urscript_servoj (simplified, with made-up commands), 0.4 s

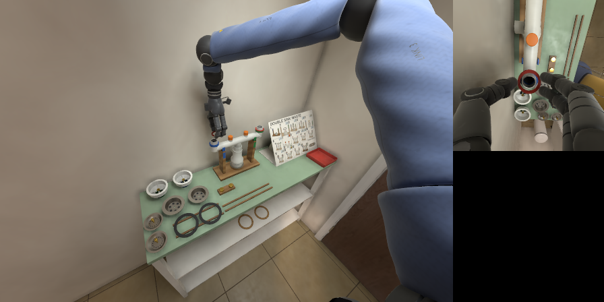R joints 122 19 -117 93 -72 28 -39, 814 -51 319, 1 0 -100, -94 -35 -1, 42, tips 0 -33 176, 15 32 178, -15 32 178. Torso joints 731. Base. Head -8 38. Camera 143 -15 719, 78 -10 -62, -13 -99 0
servoj([2.1209, 0.3358, -2.0486, 1.6238, -1.2565, 0.4878, -0.6886])
rq_move(184)
set_thumb([0.000, -0.033, 0.176])
set_index([0.015, 0.032, 0.178])
set_middle([-0.015, 0.032, 0.178])
set_torso([0.731])
set_base([0.000, 0.000, 0.0000])
set_head([-0.1335, 0.6633])

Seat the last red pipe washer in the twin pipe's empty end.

servoj([2.0934, 0.3267, -2.0408, 1.6281, -1.2441, 0.4759, -0.6679])
rq_move(186)
set_thumb([0.000, -0.032, 0.176])
set_index([0.015, 0.031, 0.178])
set_base([0.000, 0.000, -0.0003])
set_head([-0.1316, 0.6633])
